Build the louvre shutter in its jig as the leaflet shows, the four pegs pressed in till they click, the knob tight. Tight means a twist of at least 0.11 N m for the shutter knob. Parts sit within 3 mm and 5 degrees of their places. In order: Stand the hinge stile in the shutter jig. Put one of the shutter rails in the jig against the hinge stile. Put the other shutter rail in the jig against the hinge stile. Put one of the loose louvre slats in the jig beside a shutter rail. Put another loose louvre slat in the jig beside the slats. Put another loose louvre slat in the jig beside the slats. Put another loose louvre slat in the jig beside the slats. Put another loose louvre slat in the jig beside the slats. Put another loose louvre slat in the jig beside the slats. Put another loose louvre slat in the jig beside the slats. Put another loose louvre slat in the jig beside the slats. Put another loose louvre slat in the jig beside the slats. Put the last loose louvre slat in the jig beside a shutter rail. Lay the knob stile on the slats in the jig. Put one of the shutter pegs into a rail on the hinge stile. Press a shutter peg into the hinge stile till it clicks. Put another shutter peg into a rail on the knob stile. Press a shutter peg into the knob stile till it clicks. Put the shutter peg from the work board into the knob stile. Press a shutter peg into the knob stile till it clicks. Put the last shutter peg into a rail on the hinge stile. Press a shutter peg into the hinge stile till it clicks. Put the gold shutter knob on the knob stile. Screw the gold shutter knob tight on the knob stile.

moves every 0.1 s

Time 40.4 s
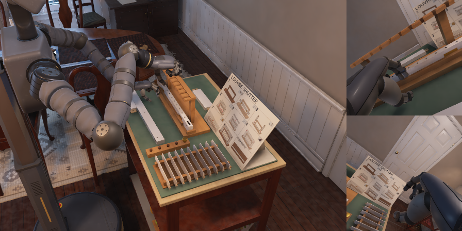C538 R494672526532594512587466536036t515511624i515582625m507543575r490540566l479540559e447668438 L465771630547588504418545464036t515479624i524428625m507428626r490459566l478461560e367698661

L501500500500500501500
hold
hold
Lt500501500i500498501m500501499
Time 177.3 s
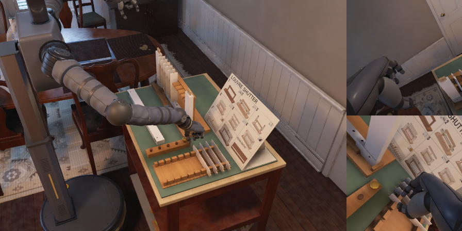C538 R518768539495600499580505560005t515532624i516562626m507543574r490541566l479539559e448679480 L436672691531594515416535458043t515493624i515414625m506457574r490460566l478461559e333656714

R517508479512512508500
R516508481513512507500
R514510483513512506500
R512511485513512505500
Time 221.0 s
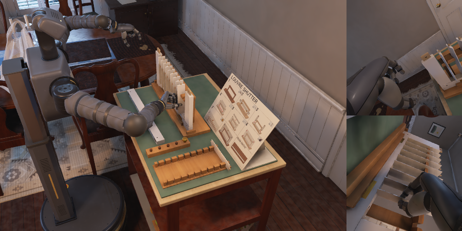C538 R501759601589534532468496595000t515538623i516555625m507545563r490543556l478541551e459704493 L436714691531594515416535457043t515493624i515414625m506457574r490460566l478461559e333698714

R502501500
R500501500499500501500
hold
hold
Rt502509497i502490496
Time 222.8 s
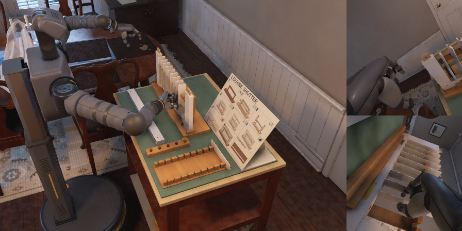C538 R499759600588536531468497595006t515532624i516562626m506544573r490540565l478539557e458703492 L436714691531594515416535458043t515493624i515414625m506457574r490460566l478461559e333698714

R480499491500501501500l500500502e496495492
R485497488503506505500m500500501
R493496485505511510500
R498496482505513512500l501500501
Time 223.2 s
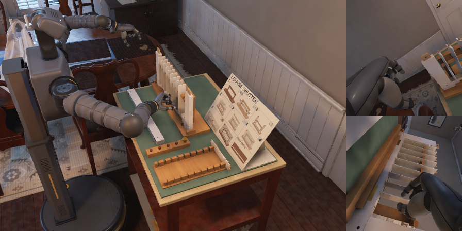C538 R494758594587544524479490597006t515532624i516562626m506544574r490540566l478539559e456701488 L436714691531594515416535458043t515493624i515414625m506457574r490460566l478461559e333697714

R500495482505514512500
R501495481505514513500
R501495481504513513500
R503495480504513513500
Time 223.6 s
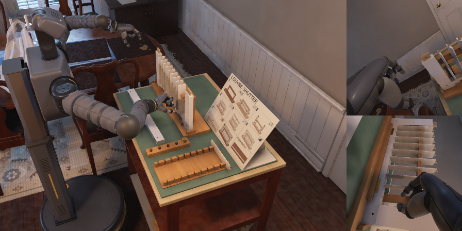C538 R494757585580559510501481598006t515532624i516562626m506544574r490540566l479539560e454699484 L436714691531594515416535458043t515493624i515414625m506457574r490460566l478461559e333697714

R505495480503513514500e493488491
R507496479503513514500e493486491
R508497479503513514500
R509498478503512515500
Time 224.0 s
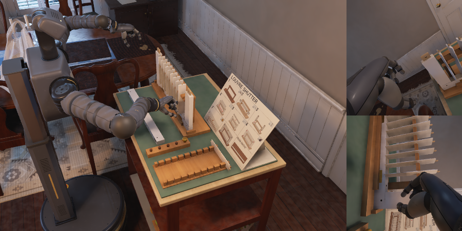C538 R497756576567575499525479595006t515532624i516562626m506544574r490540566l479539560e450694479 L436714691531594515416535457043t515493624i515414625m506457574r490460566l478461559e333698714

R511498478503512515500
R514498478503512515500e492496491
R515500478503512515500e493497492
R518501477503512514500e494496494
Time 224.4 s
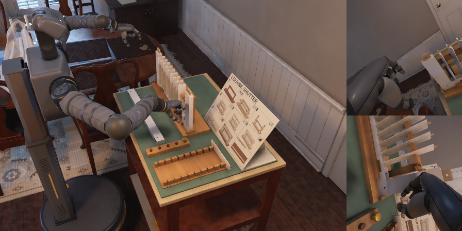C538 R502756566548588492545483588006t515532624i516562626m506544574r490540566l479539560e447692475 L436714691531594515416535458043t515493624i515414625m506457574r490460566l478461559e333698714

R520502478503511514500
R522503478504512515500
R523504478505512515500e499502498
R526507478506512514500
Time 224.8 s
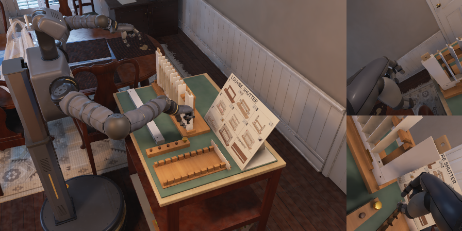C538 R511758556526596492563490577006t515532624i516562626m506544574r490540566l479539560e446691474 L436714691531594515416535457043t515493624i515414625m506457574r490460566l478461559e333698714

R528509478506512514500
R530509480507512513500
R532510481508512512500
R534512481509512512500
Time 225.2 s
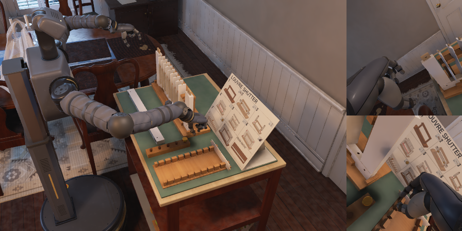C538 R524763548505600500577496564006t515532624i516562626m506544574r490540566l479539560e448692477 L436714691531594515416535458043t515493624i515414625m506457574r490460566l478461559e333698714

R535513481509512512500
R536515483510512511500
R536516485511512510500
R536517486511512509500
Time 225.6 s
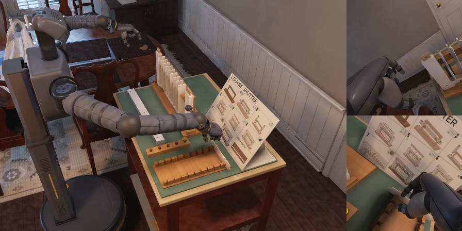C538 R539769542489598515587502549006t515532624i516562626m506544574r490540566l479539560e455699485 L436714691531594516416535458043t515493624i515414625m506457574r490460566l478461559e333698714

R534517488511512507500
R525515491510511505500
R516510493508508503500
R507505496505504501500
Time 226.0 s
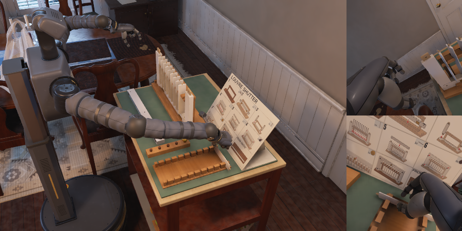C538 R548775539485594529592503538006t515532624i516562626m506544574r490540566l479539560e459708495 L436714691531594515416535457043t515493624i515414625m506457574r490460566l478461559e333698714

hold
hold
R500499500
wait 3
R501499500
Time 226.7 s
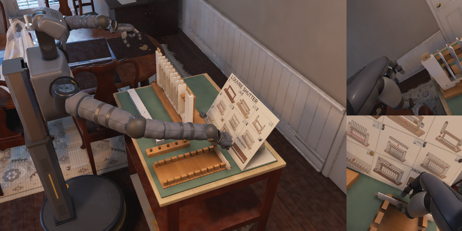C538 R549775539485594531593502537006t515532624i516562626m506544574r490540566l479539560e459709496 L436714691531594515416535458043t515493624i515414625m506457574r490460566l478461559e333698714

hold
hold
hold
R499507500
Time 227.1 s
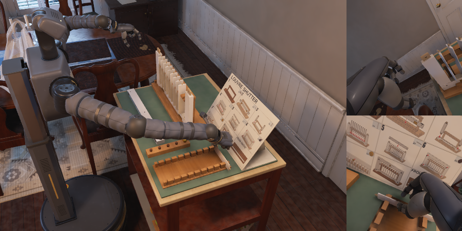C538 R549775539485594531593502537006t515532624i516562626m506544574r490540566l479539560e460709496 L436714691531594515416535458043t515493624i515414625m506457574r490460566l478461559e333698714

R499514500
R500516500
R500513501
R500511500
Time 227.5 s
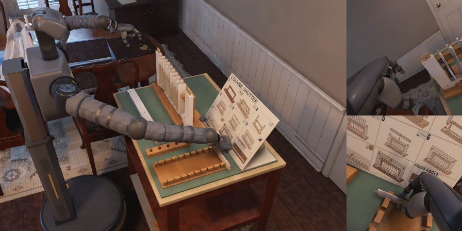C538 R549781539485594531593502537006t515532624i516562626m506544574r490540566l479539560e460713498 L436714691531594515416535458043t515493624i515414625m506457574r490460566l478461559e333698714

R500507500
R500504500
R500501500
hold
hold
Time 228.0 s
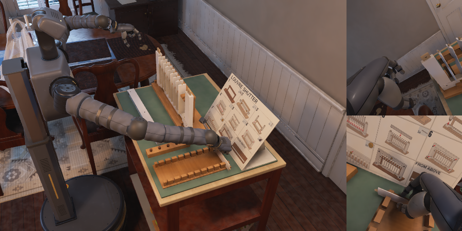C538 R549783539485594531593502537006t515532624i516562626m506544574r490540566l479539560e460714499 L436714691531594515416535458043t515493624i515414625m506457574r490460566l478461559e333698714

Rt500504500i500495500
Rt500505500i500494500
Rt500505500i500494500
Rt500505500i501494500
